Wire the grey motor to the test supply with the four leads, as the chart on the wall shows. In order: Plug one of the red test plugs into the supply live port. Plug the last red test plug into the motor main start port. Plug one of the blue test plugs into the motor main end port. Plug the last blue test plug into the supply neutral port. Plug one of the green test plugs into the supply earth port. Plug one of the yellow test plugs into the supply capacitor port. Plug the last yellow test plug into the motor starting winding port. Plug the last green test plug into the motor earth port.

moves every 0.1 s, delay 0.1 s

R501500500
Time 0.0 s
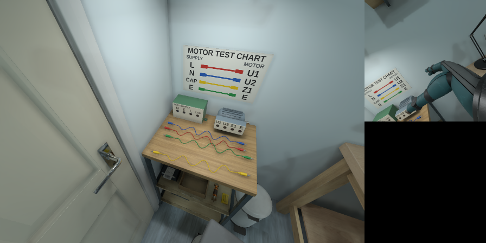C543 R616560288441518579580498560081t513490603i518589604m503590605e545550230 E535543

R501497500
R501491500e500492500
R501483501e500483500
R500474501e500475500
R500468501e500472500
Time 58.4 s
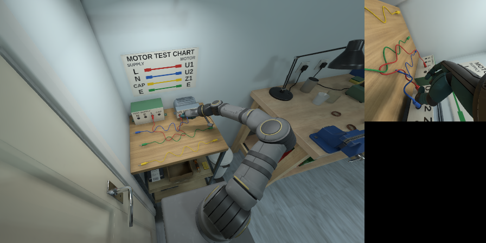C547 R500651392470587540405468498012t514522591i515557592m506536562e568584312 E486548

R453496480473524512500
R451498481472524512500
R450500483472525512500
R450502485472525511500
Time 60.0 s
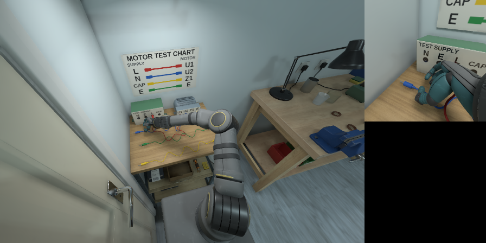C547 R437666385437576484474500597012t514522591i515557592m506536562e534595332 E486548

R499500501
hold
hold
hold
hold
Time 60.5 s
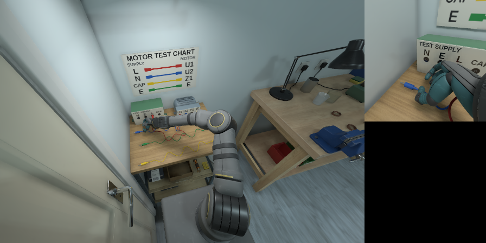C547 R436666385437576484475500597012t514522591i515557592m506536562e533596332 E486548

hold
R501498501
hold
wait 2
R494501499499500501500
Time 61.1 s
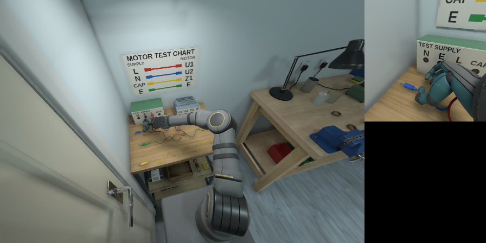C547 R436666386437576484475500597012t514522591i515557592m506536562e533595332 E486548

R487503497
R478509495499501502500
R474514494
R478518496
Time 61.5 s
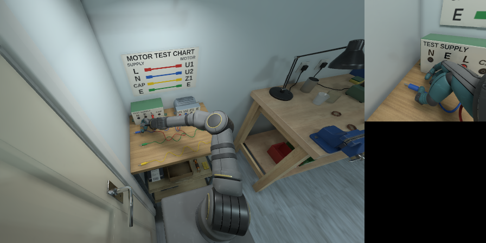C547 R430668384436575483475500597012t514522591i515557592m506536562e530600333 E486548

R486520497t500503500i500497500
R493518499t500505500i500495500
R498513500
R500507500i500495500
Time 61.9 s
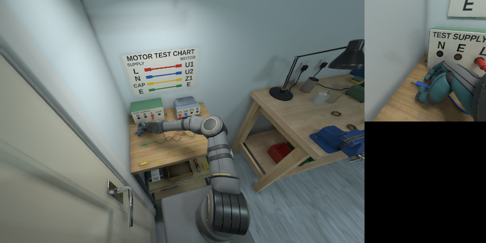C547 R426674384435574483476500597007t514526591i515553592m506536562e528607334 E486548

Ri501495500
Rt500501500i501495500
Rt500497500i500499500
Rt500502498i500496498
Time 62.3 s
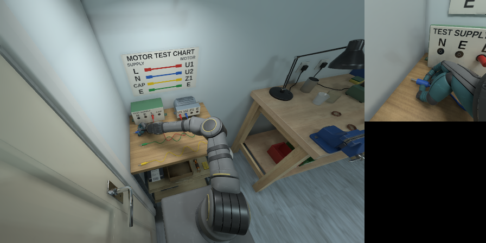C547 R427675384435574484476500597004t514526591i515549592m506536562e528608334 E486548

Rt501507497i501493496m500500498
Rt501510496i502490495m500500497
hold
Rt501509496m500500497
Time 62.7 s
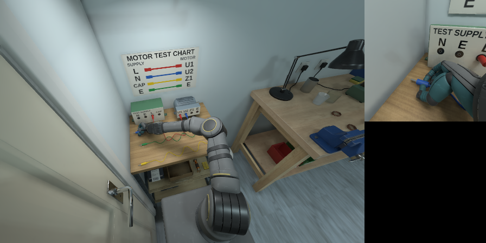C547 R427675384435574484476500597002t515527590i516547591m506536559e528608334 E486548

hold
R500499500m500500497
R500497500t501509496i502491495
R501492500499502501500
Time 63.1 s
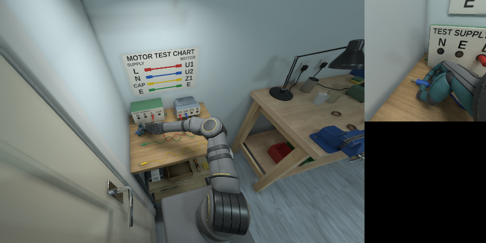C547 R426675384435574484476500597002t515527590i516548591m506536556e528608334 E486548

R501483500498505501500m500500498e507495499
R502474501495511502500e509493499
R503467501492519503500e509492499
R504466500489526505500m500501498e507492499
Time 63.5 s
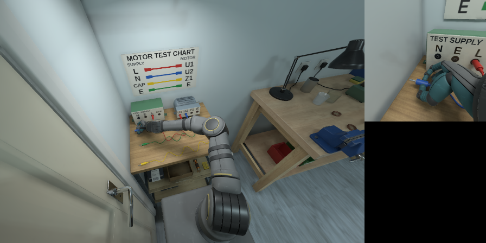C547 R427668384432572487486505599002t514527591i518548592m506537554e531606334 E486548

R505471499487531506500
R505479498486533507500
R505486497486534507500
R505490496486534506500
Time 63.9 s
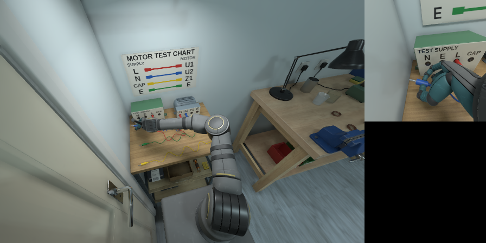C547 R428660384425566503521520596003t514527591i518547592m506537553e531604334 E486548

R505492496485535506500
R505493496485535506500e484501500
R505493496485535506500e482503500
R505494495485534506500t502510495
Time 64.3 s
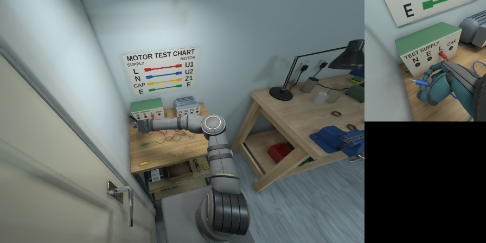C547 R430657383425563522554538575003t514527590i518547592m506538553e526604334 E486548

R505493496485535506500
R504495498486534506500
R502500502487532505500
R499507508488528505500
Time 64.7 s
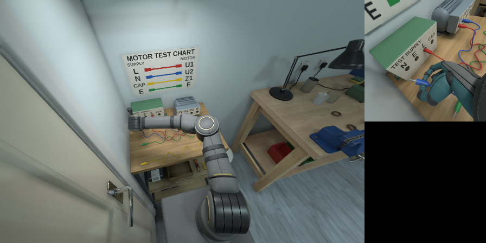C547 R431656383433563539574552542003t514527590i518547592m506537553e519604333 E486548

R497513514490523504500
R496516517493517503500
R497513515496511502500t503510495
R498508511498506501500
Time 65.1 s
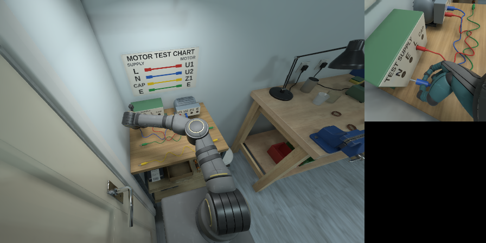C547 R430661388440565547579558520003t514527590i518548592m506537553e510608332 E486548

hold
R500501502
hold
hold
R500500504499501500500
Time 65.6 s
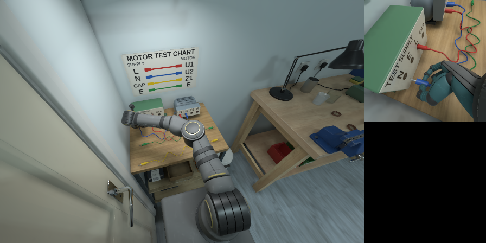C547 R430662390441565548579559517003t515527590i518548592m506538553e509609331 E486548

R500500508497502499500
hold
R500500504
hold
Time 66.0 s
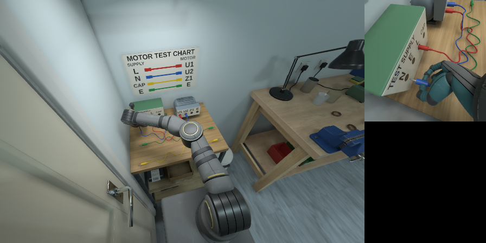C547 R430662391443567547580558515003t515527590i518548592m506537553e506610331 E486548

hold
hold
R501499502
R500499504t503510495
R499499506
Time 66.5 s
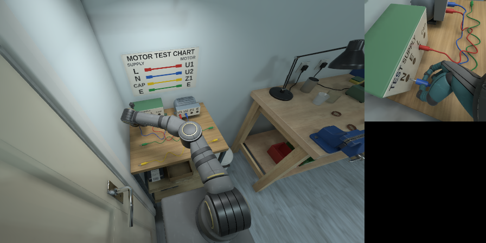C547 R430662392443567548580558514003t515527590i518548592m506537553e506610330 E486548

R499499507
R499499508
R499499507
R500499505
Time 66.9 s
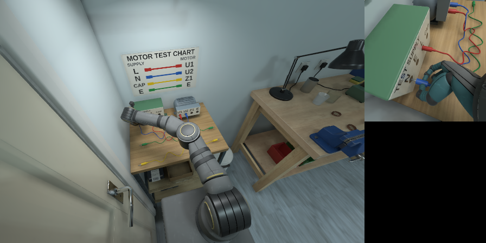C547 R429662394443567547580558514003t516527590i518548592m506537553e503610330 E486548

hold
hold
hold
hold
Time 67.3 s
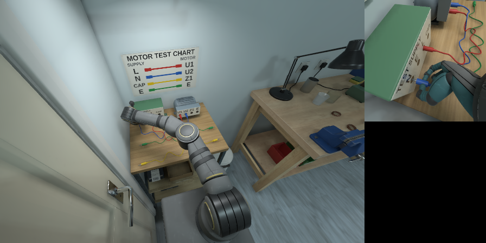C547 R429662395443567547580558514003t515528590i518548592m506537553e503611330 E486548

R500499505
R499499507
R499499508t503510496
R499499507t503507497i499492496
Rt501502499i499497499
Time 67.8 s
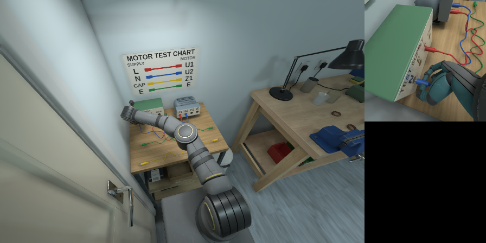C547 R428662396443567547580558514003t515528590i517548592m506537553e501611329 E486548

Rt500499500i501500500
Rt500499500i501501500
Rt500498500i501502500
Rt500497500i500503500
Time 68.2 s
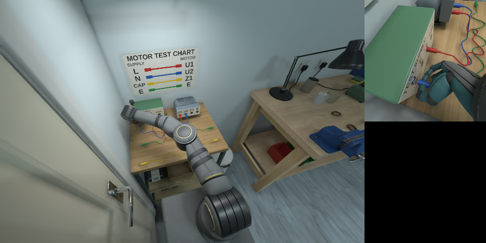C547 R428662397443567548580558514005t515526590i518549592m506537553e501611329 E486548

Rt500497500i501503500
hold
Rt500501500i499503500m500499504
Ri498502500m500499506
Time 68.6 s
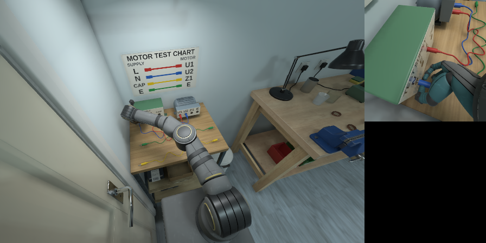C547 R428662397443567547580558514009t515523590i518552592m506537553e501611328 E486548

Rm500499506
Ri498501500m499500505
Rm499500502
Rm500500503
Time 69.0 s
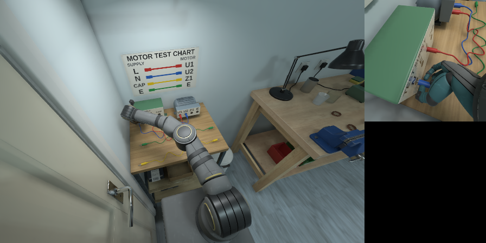C547 R428662397443567548580558514008t515525590i516554592m505536559e501611329 E486548

Rm500500503
R501500497
R503500490m500501503
R504499484m500501503
R504497481
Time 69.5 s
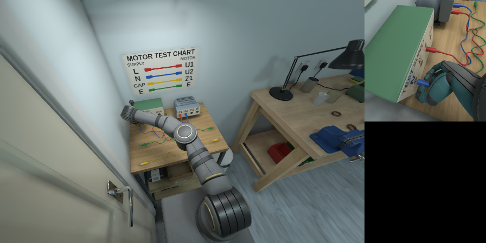C547 R429662395443567548580558514008t515525590i515554592m505536562e503610330 E486548

R501496484i499500500
R497495489m500500499
R496495496
R496496500
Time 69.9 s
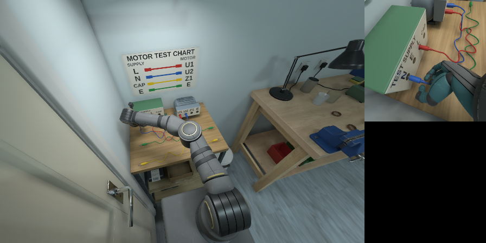C547 R428661390443567548580558515008t515525590i515554592m505537563e505609330 E486548

R498498505
R498499507
R498499509
R498499510
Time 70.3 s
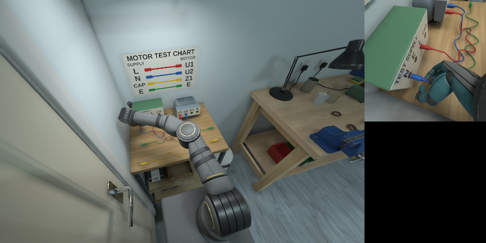C547 R427660392443567547580558514008t515525590i515554592m505537563e503609329 E486548

R499499511i500499500
R499499512
R499500512t500504500i501495500
R499500509
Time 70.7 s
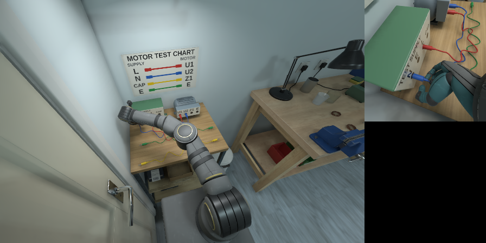C547 R427660394443567547580558514009t515525590i514555591m505537562e501610329 E486548

R500501509
R502502509
R504503509
R505504508t499499501
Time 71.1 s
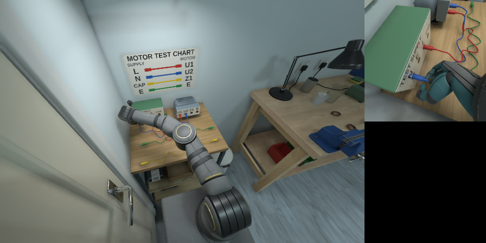C547 R427660394443567547580558514004t515529590i515554591m505537562e501610330 E486548

R505503508t499496501i500496501
Ri500496501
R503501508t500497500
Ri500497502
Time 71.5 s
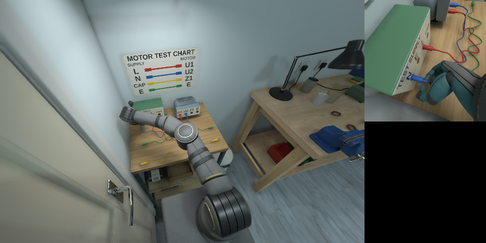C547 R428661394443567547580558514005t514525591i515549590m505537562e502610330 E486548

Ri500497501
R502500508i500496502
Ri500496501
hold
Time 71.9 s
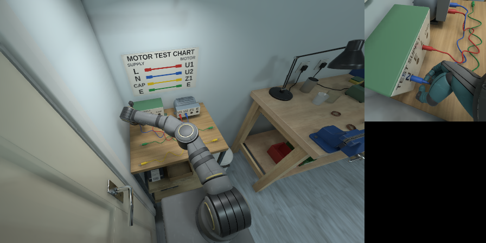C547 R428661394443567547580558514005t515525591i515548591m505537562e502610330 E486548

Ri500496501
R501500506
R502500503i501496500e502503502
R502500501i501495500
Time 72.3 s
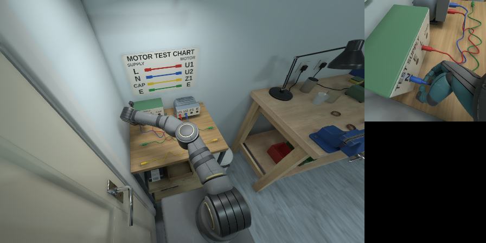C547 R428662394443567548580558514004t515525591i516546592m505537562e503610330 E486548

R502500499i501495499
Rt500499500i499512500
R501499499t500497500i498516499
Ri497518498
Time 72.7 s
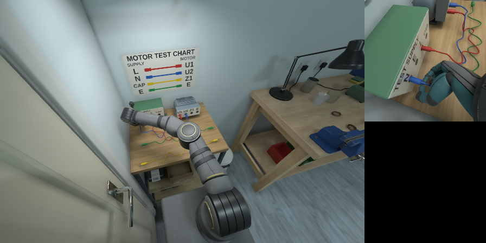C547 R429662393443567548580558514009t515524591i515553592m505537562e505611330 E486548

Ri499506500
Ri500499500
hold
hold
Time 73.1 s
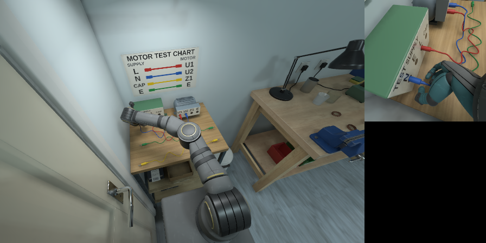C547 R429662393443567548580558514013t515522591i514558591m505537562e505611330 E486548

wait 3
R501499499
R503497497
R505493493501499500500
R508489489501497500500
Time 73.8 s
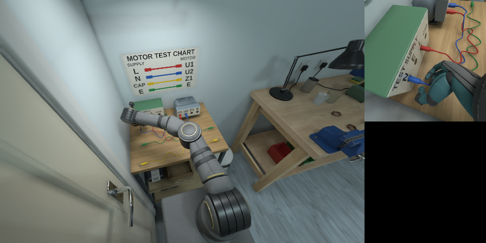C547 R430661392442567548580558515013t515522591i514557591m505537562e506610331 E486548

R511484484503493499500
R514480481505488498500
R516482479507482497500
R517487479509476496500
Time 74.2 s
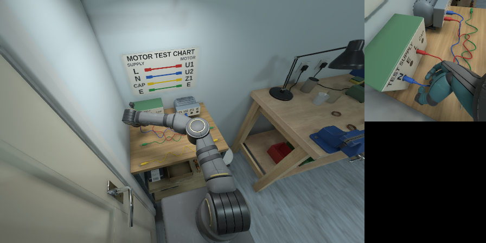C547 R433655386438565544578556527013t515522591i514557591m505537562e516605333 E486548

R517496480511472495500e543490503
R516503482512469494500e542493501
R515508484512468494500e540495499
R514510485513467494500e539495497
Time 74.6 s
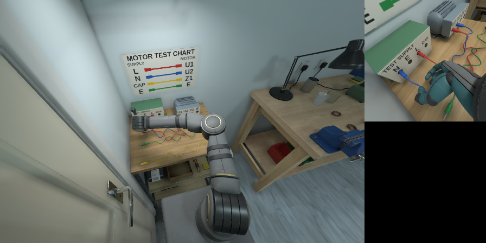C547 R438655379430564530567546559013t515522591i514557591m505537562e530602333 E486548

R514511486513466494500e537498496
R514511485513466494500
R514511486513466494500
R513511485513466494500
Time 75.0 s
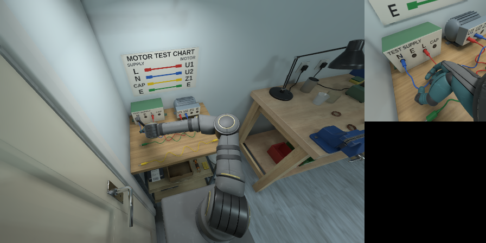C547 R442659374426566512541530586013t515522591i514557591m505537562e542601332 E486548

R513511486513467494500
R513511486513467494500e527494490
R513511486513467494500e524494490
R513511486513467494500e519493491
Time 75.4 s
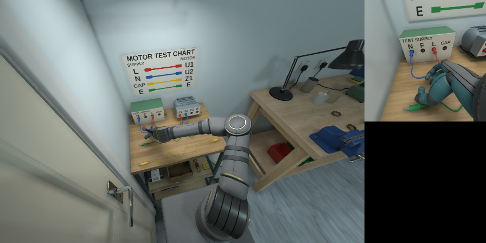C547 R446663369430571495507514599013t515522591i514557591m505537562e550599329 E486548

R512509487512470495500e513491492
R510508489510474496500e508489493
R507506492507480497500e504491495
R505504494505486497500
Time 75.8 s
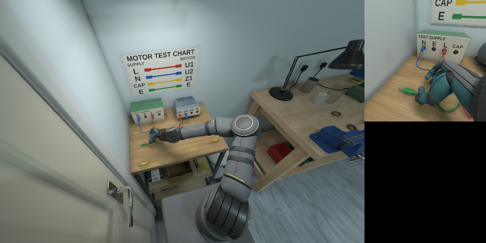C547 R450666364437576483476502597013t515522591i514557591m505537562e554595326 E486548

hold
hold
hold
hold
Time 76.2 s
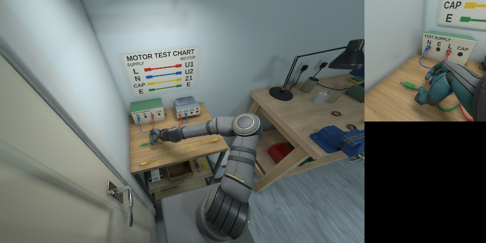C547 R451666364440577481470500595013t515522591i514557591m505537562e554594326 E486548

R495501499500500501500
R489503497499500502500
R481508494499500504500
R477514493499500504500
R481519494499500504500
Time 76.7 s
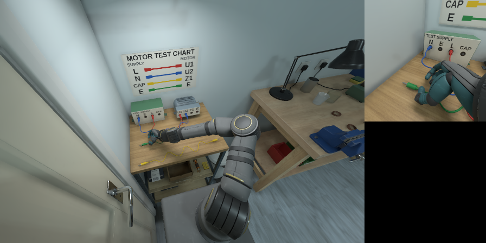C547 R446668362438576480470500595013t515522591i514557591m505537562e552600328 E486548

R488521496t500503500i500498501
R495517498t500505500i500496501
R498512499i500495500
Ri501494500
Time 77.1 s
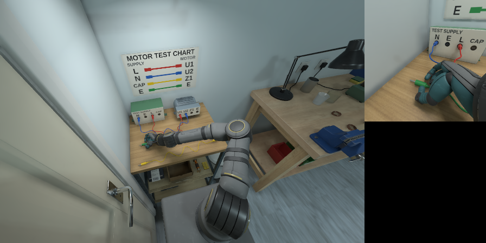C547 R442674361436574480470500595009t515525591i514555592m505537562e551608330 E486548

R500503500i501494500
Rt500501500i501495500
Rt500502500i500499500
Rt500499499i500498498
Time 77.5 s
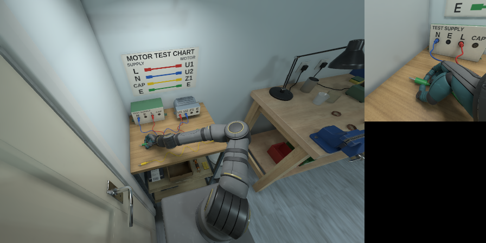C547 R442675361436574480470500595004t515527591i515550592m505537562e551609330 E486548

Rt500504498i501494497m500500498
Rt501507496i502490495m500500497
Rt501508496i502490495
Rt501505498i501494498m500500497
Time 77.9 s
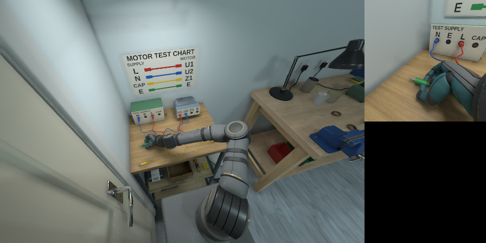C547 R442675361436574480470500595003t515527590i516548591m505537560e551609330 E486548

Rt500503499i500496499
R500498500m500500497
R500496500t500504499i500495498
R500490502498502501500m500500497
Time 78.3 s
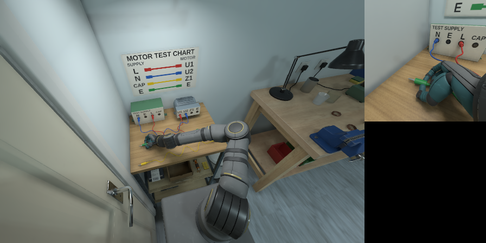C547 R442675361436574480470500595003t515526590i516548592m505537557e551608330 E486548

R501481504494505503500
R501473508489511505500e502483497
R501467511483516508500e503482496
R501468514478521510500
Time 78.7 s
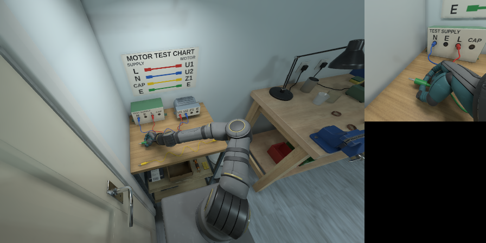C547 R442669362432570479477506597003t515526591i515547592m505537555e552604329 E486548

R501474516475524512500t500505498m500501499
R501482517474526512500t500506497i501494497
R501488517474526513500t501507497m500501499
R501492517473526513500t501508497i501493496m500500499e501514502
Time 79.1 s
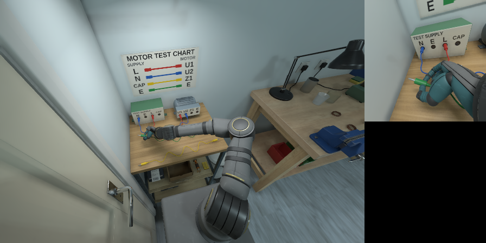C547 R442661368418554482501532595003t514527590i515547592m505538554e552602329 E486548

R501494516473526513500t501509496i502492495e502516502
R501495516473526512500i502491495e501515502
R501495516474526512500t501509496e500515502
R501494516474526512500
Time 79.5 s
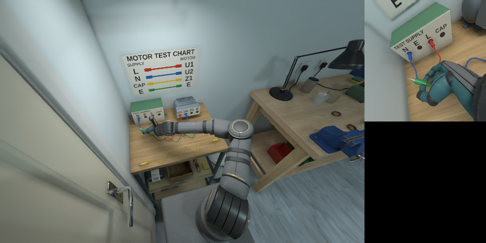C547 R442658373408538494520561577003t514527590i517547592m505538553e552607330 E486548

R501494515474526513500
R500494515473526513500
R499494515473526513500
R499497517474525512500
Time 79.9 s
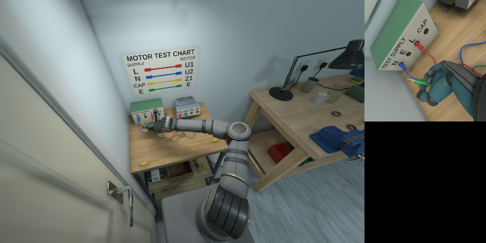C547 R442656379404525513528584546003t514527590i517547592m505538553e551611330 E486548

R498502519475524511500
R496508521478522510500
R495514523482518509500e484517505
R495515521487513506500e485516504
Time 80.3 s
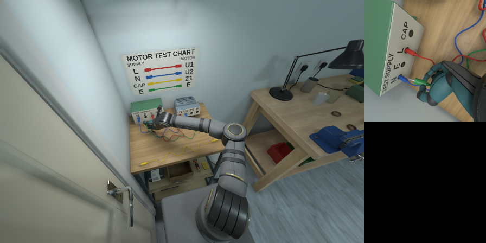C547 R441657386408519533525596513003t514527590i517547592m505538553e547615332 E486548

R496513516492508504500e487515503
R498507510496505502500e491508502
R499504505t501507497i500493496e495504501
Rt501505498i500495498e499502500
